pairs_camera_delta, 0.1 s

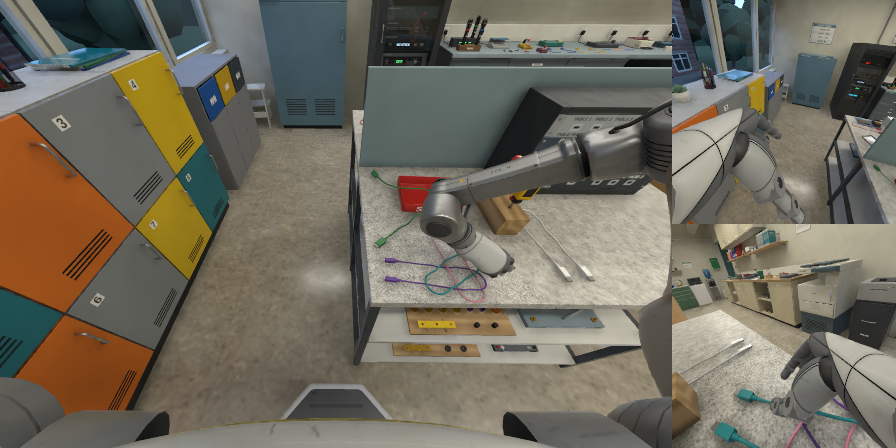R 408 89 584, 56 23 79, 53 63 -56, 18, tips 15 27 134, 16 75 135, 7 47 80, -11 43 71. L -421 -183 222, 56 28 78, 50 64 -58, 74, tips 9 10 133, 17 -112 134, 6 -47 80, -11 -43 72. Base. Head 0 48. Camera 1411, 0 -67 -74

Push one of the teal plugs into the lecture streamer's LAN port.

R: position x=+10 y=-4 z=+8 rotation rx=-0.1 ry=+0.4 rz=+0.3 grip=-1 thumb thumb_x=-1 thumb_y=+0 thumb_z=+0 index index_x=+0 index_y=+0 index_z=+0 middle middle_x=+0 middle_y=+0 middle_z=+0 ring ring_x=+0 ring_y=+0 ring_z=+0 | L: rotation rx=+0.0 ry=+0.0 rz=+0.0 grip=+1 thumb thumb_x=+0 thumb_y=+0 thumb_z=+0 index index_x=+0 index_y=+0 index_z=+1 middle middle_x=+0 middle_y=+0 middle_z=+0 ring ring_x=+0 ring_y=+0 ring_z=+0 | head pan=+0.0 tilt=-0.2
